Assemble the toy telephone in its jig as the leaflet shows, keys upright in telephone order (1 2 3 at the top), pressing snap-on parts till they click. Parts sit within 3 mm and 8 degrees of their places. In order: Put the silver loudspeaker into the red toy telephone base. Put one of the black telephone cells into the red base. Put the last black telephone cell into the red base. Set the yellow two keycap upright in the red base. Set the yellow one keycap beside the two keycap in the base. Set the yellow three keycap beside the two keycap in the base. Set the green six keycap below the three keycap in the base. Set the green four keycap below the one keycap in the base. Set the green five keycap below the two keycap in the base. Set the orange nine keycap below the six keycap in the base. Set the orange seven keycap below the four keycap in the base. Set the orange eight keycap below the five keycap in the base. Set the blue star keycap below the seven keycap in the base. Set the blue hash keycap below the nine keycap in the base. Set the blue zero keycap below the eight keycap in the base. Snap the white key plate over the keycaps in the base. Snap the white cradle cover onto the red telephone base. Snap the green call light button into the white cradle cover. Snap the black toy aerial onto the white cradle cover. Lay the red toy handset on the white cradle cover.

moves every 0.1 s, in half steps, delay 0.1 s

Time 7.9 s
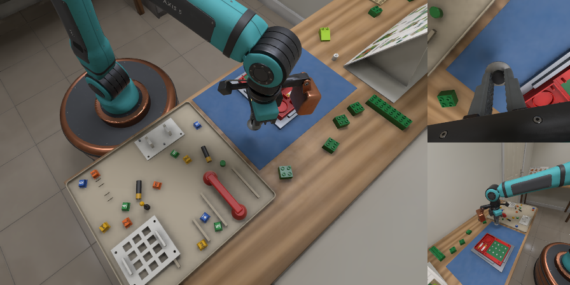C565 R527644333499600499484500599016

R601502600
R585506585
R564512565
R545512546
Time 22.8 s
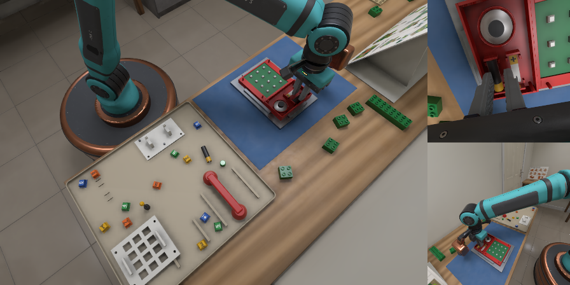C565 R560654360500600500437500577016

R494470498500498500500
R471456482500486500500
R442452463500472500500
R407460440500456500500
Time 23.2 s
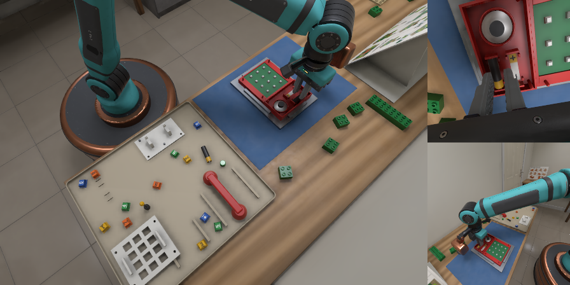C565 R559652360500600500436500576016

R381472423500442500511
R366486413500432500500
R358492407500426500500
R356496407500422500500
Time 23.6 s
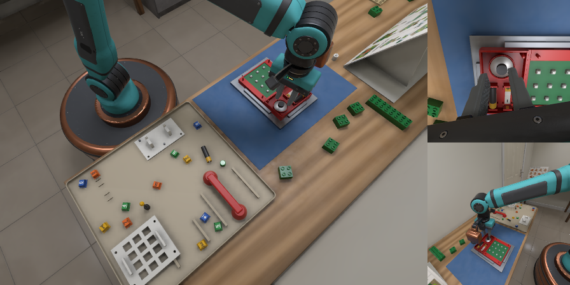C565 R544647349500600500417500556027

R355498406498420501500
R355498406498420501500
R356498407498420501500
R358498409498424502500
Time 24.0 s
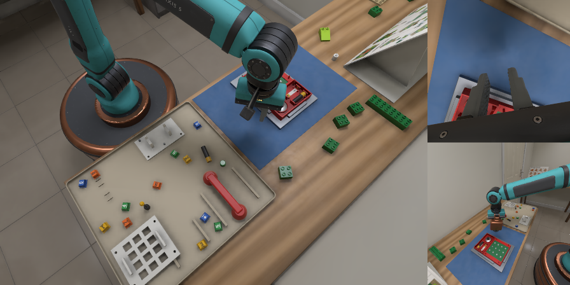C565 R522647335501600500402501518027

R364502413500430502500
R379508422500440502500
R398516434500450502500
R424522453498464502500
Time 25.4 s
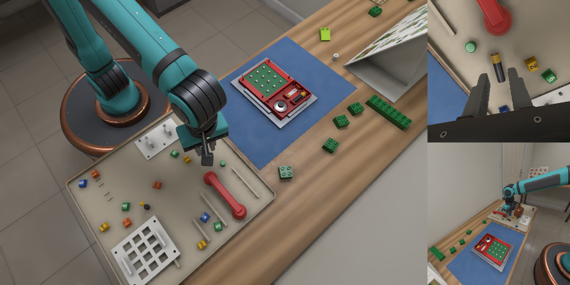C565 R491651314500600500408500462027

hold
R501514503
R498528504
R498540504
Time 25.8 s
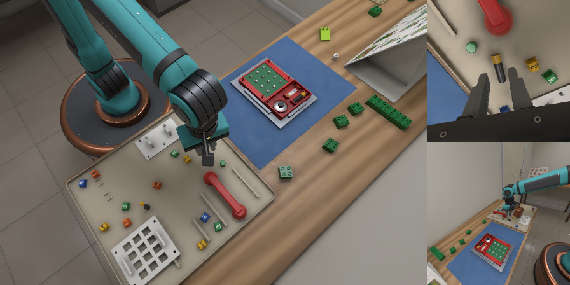C565 R491651314500600500408500462027

R498540504
R499534502
R499524502
R499514502
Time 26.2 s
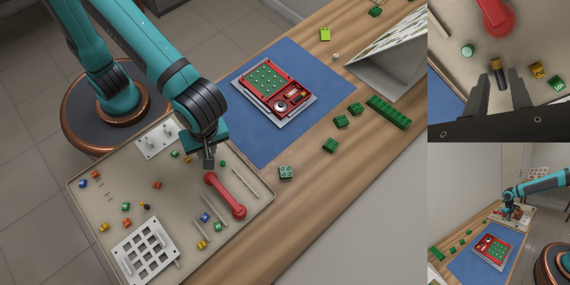C565 R491658315500600500408500462027

hold
hold
hold
hold
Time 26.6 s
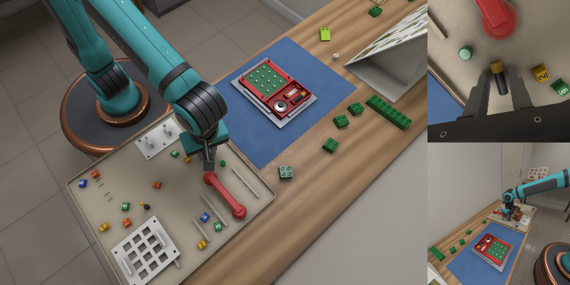C565 R491660315500600500408500462027

hold
hold
R497498501
hold
hold
R499498502500500500473
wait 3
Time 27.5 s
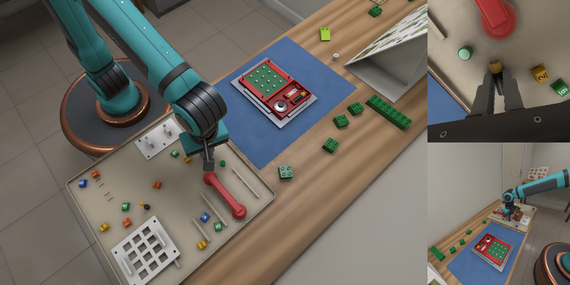C565 R491660315500600500408500462013

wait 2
R497488501
R497470501
R509446510500508500500
R527422524500522500500
R556420547500538500500
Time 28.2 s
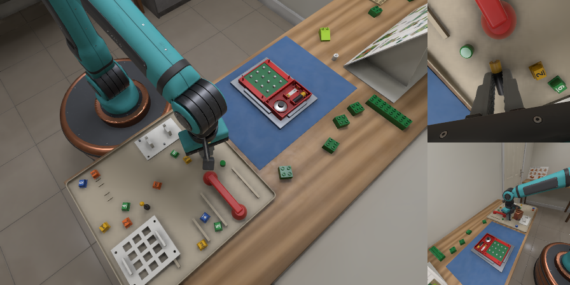C565 R491657315500600500407500462013

R589432570500554500500
R613456588500564500500
R628478600500570498500
R632490606500574498500
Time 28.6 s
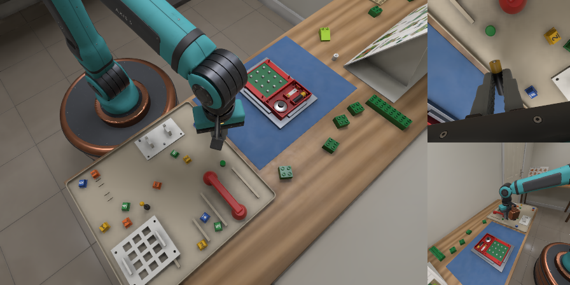C565 R502646323499600500401499486013

R635496609500578498500
R636498609500580498500
R637498608502580498500
R635500606501576498500
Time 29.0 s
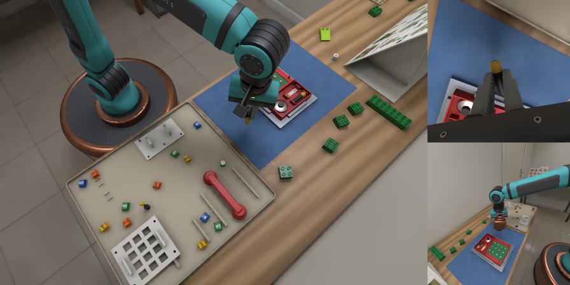C565 R523645339499600499404499526013

R631500605501572497500
R622504597501564497500
R606508586501556497500
R584514569502542499500
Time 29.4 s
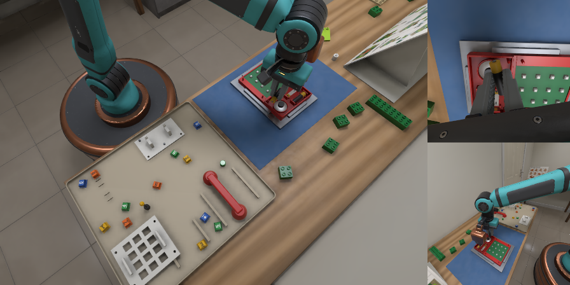C565 R544645355499600500421500562013

R560518548501530499500
R537518531500520500500
hold
hold
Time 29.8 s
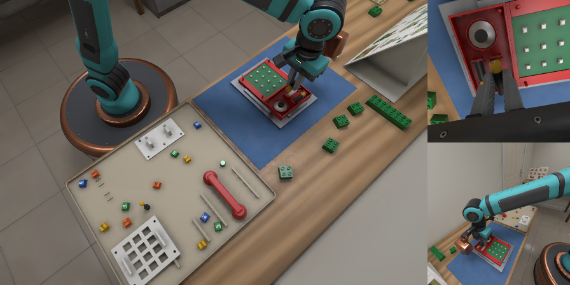C565 R555648365500600500435500576013

hold
hold
R498498499
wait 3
R497496497
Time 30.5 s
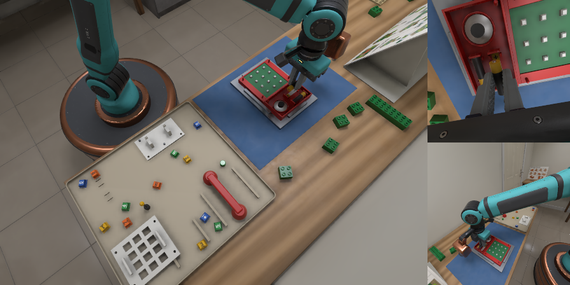C565 R556649365499600500437500577013

hold
hold
R496510499
R495522496
R495526496
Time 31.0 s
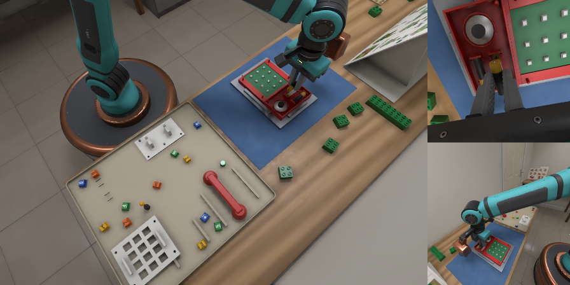C565 R556650365499600500437500577013

R497520497
hold
R497504500
R499504502
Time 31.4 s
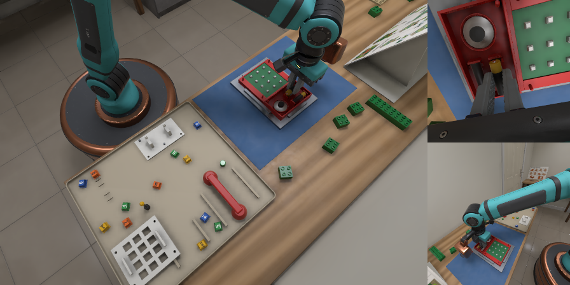C565 R556653365499600500437500577013

R499506502
R499510502
R499512502
R498512499
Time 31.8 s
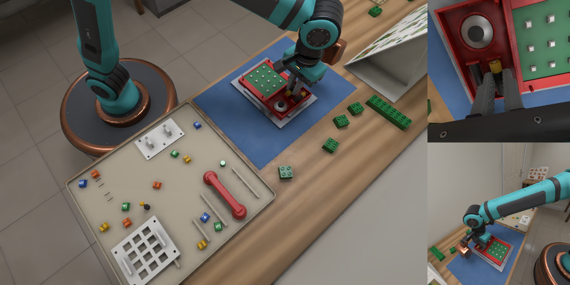C565 R556655365499600500437500577013

R498510499
hold
hold
hold
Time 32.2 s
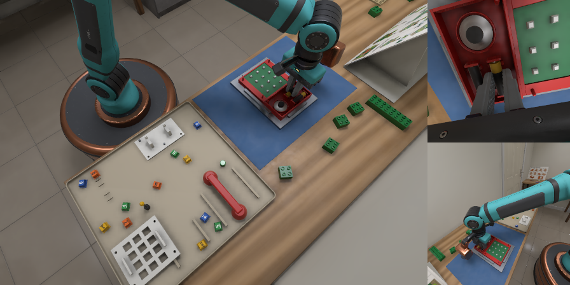C565 R556656365499600500437500577013

R497498500
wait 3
R497498500501500498510
R497498500501500498504
hold
R498496499500500500500
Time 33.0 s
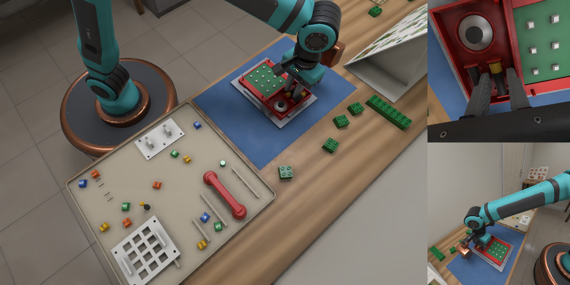C565 R556657365500600500437500577023

hold
hold
R497498500
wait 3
R498474499
R493454496
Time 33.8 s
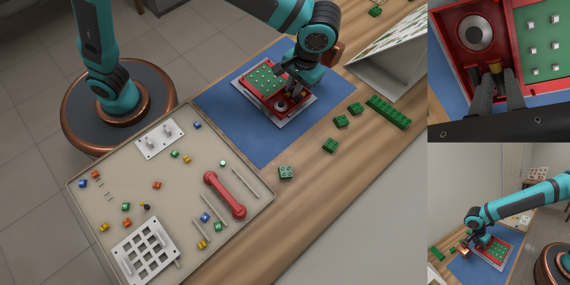C565 R556657365500600500437500577017

R466440478
R435442457
R401456435
R380472420500500500513
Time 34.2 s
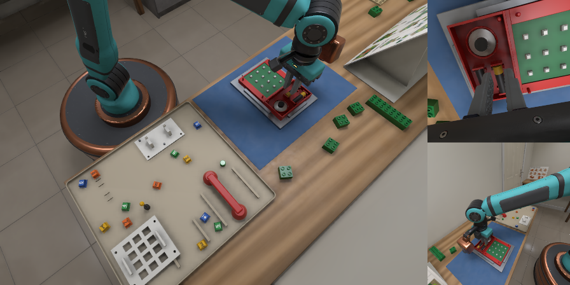C565 R551649361500600500437500577017

R367486410
R361494407
R360496406
R360496406
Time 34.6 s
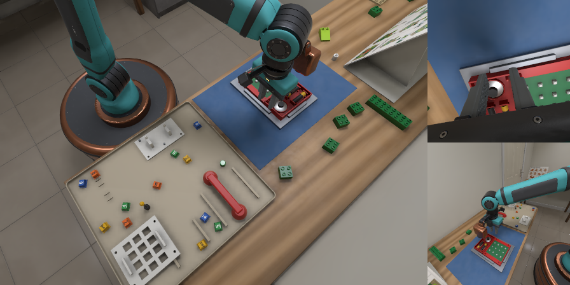C565 R531647348500600500437500577030

R360498406
R360498406
R360498406499502502500
R360498406
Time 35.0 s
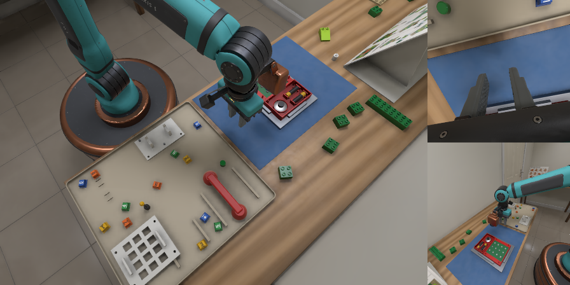C565 R510647333501600501437500577030

R363500409
R368502412
R382508423
R402514434
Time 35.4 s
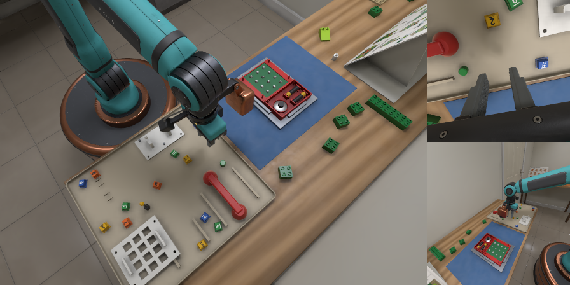C565 R489647319501600501437500578030

R429522454
R453524470
R474518484
hold
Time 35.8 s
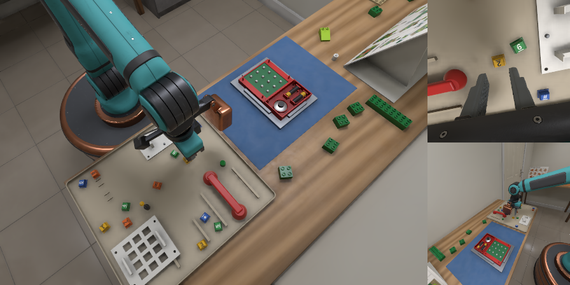C565 R478650312500600500437500578030

hold
hold
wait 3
R502498504
hold
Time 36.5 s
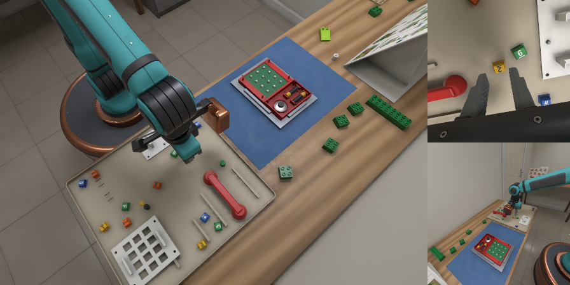C565 R477651311500600500437500578030

hold
hold
hold
R499514502
R497528503
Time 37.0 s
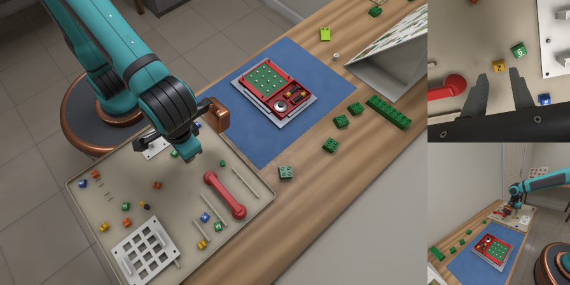C565 R478651311500600500437500578030

R497538503
R499538502
R499530502
R499524502
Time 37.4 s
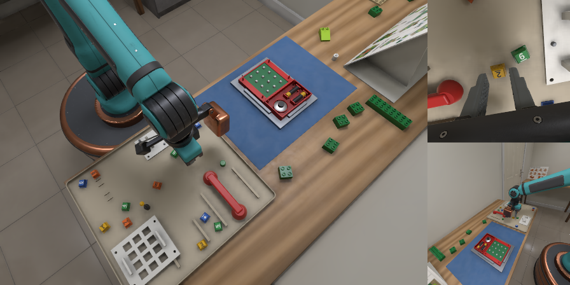C565 R478657311500600500437500578030

hold
hold
hold
hold
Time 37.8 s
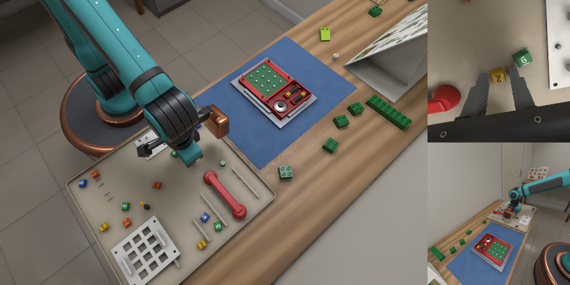C565 R477659311500600500437500578030

R499498502500500500470
hold
hold
hold
hold
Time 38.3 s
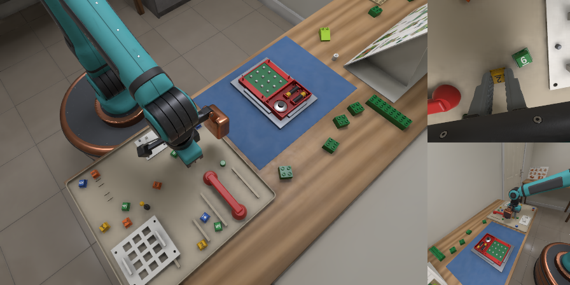C565 R477659311500600500437500578017

hold
R500494503
R500480503
R502462504500502500500
R514438514500514500500
R532422531500530500500
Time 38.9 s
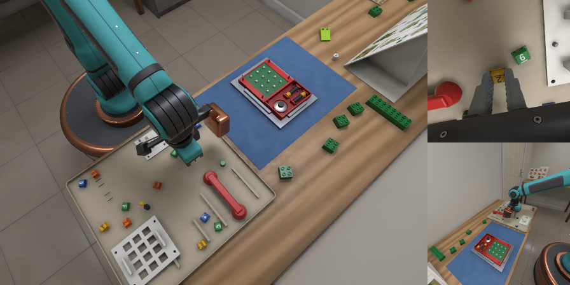C565 R478656312500600500438500578017

R563428556500548500500
R588442580498562499500
R607466597500572500500
R615482605499578497500
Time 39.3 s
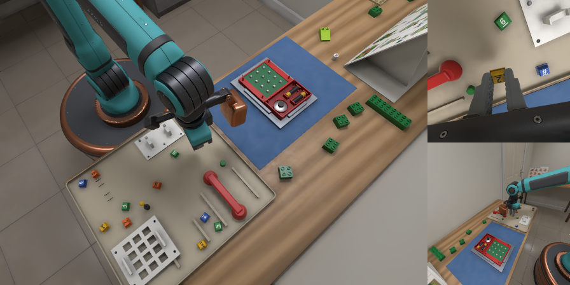C565 R487646320499600500459500591017

R619492608501582498500
R620496609501584498500
R621498610500586498500
R620498609500586498500
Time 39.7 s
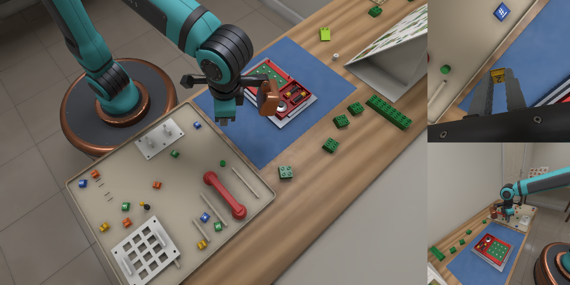C565 R506645336500600500502500600017

R621500609500584498500
R619498609500582498500
R617502606502578499500
R611502602502572499500
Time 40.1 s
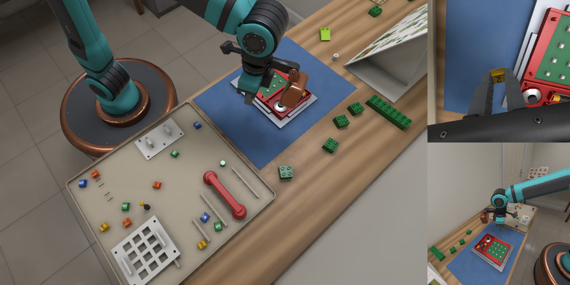C565 R524645353500600499545501589017

R597508589502562499500
R581510575500550497500
R559516554500536497500
R539518537501524499500
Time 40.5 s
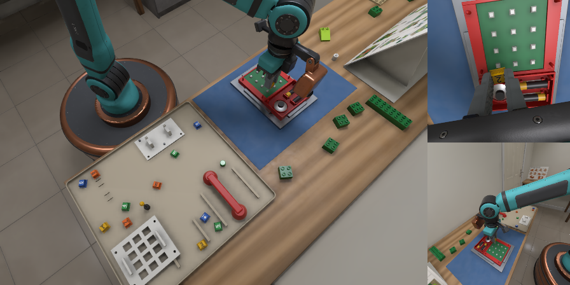C565 R540646366500600500572501570017

R522516520500514500500
hold
hold
R497498500
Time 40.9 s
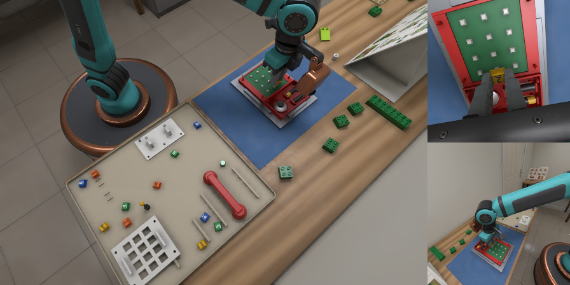C565 R544649370500600500577500564017

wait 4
R495496496
hold
hold
hold
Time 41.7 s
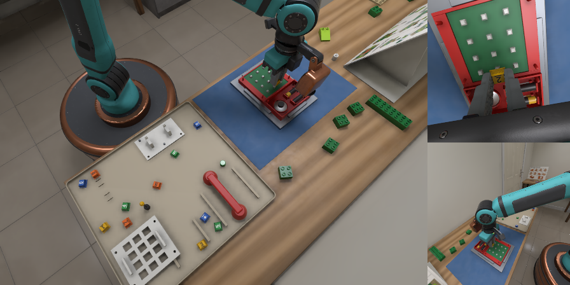C565 R543649370500600500577501563017

R497498500
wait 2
R497506500
R497512500
R497518500
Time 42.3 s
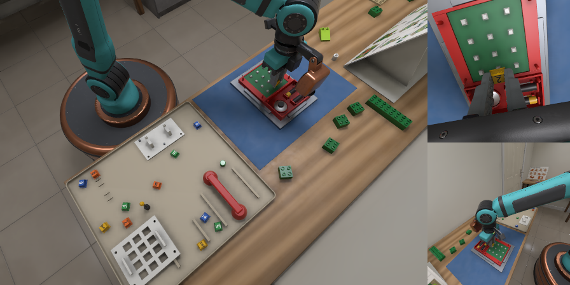C565 R543649370500600500577501563017

R497520500
R497518500
R498514499
R498510499
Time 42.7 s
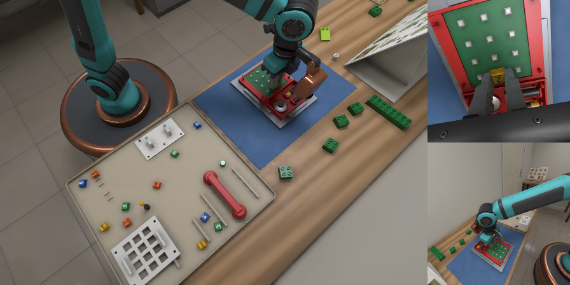C565 R543653370500600500577501563017

R498506499
R497504500
hold
hold
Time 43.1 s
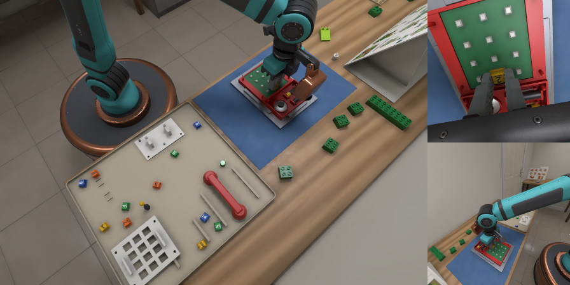C565 R543654370500600500577500563017

R497500500501500498510
R498500499500500500505
hold
hold
R497496500
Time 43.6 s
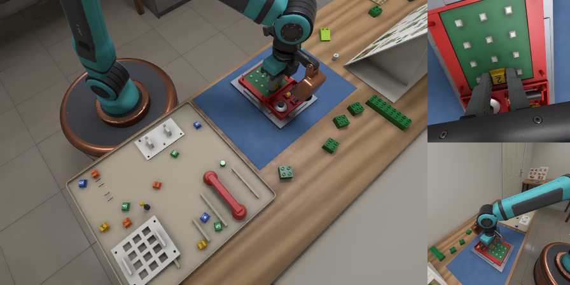C565 R543654369500600500577500563022

hold
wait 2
R497480500
R494460495501502498500
R474436478501510498500
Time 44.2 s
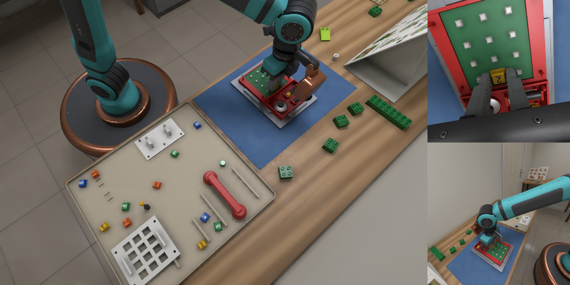C565 R543654370500600500577501563022

R449426455501520498500
R415436427500528500500
R390456404500534500505
R374476388500540500500
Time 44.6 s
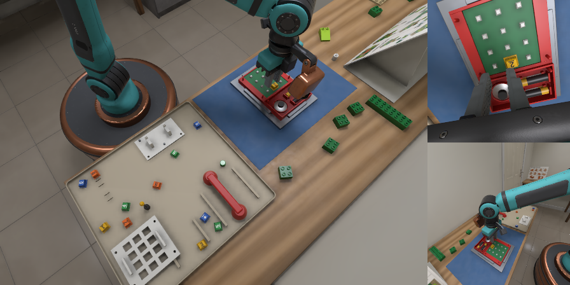C565 R537644364500600500582500557022

R366488382500544500500
R363494380499546502500
R362498380499546502500
R362498379497548501500
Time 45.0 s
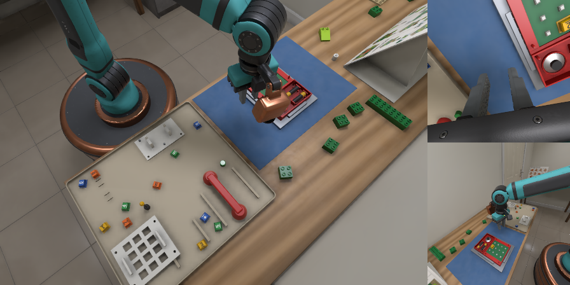C565 R518642347501600501593499538027

R361500379497550501500
R360498380498550501500
R363498379500552502500
R362498380500552502500
